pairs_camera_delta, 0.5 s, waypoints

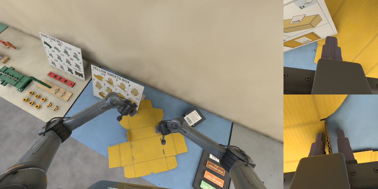R 140 268 886, -1 30 95, 98 -17 7, 26. L -57 107 821, 16 16 97, 57 79 -23, 0. Base. Camera 943, 0 -36 -93

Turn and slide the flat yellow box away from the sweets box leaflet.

R: position x=-9 y=-47 z=-82 rotation rx=+2.5 ry=-4.8 rz=-0.6 grip=+14 | L: position x=-21 y=+88 z=-16 rotation rx=-7.7 ry=-12.7 rz=-30.5 grip=+38 | base forward=+0 left=+0 turn_left=+0.0
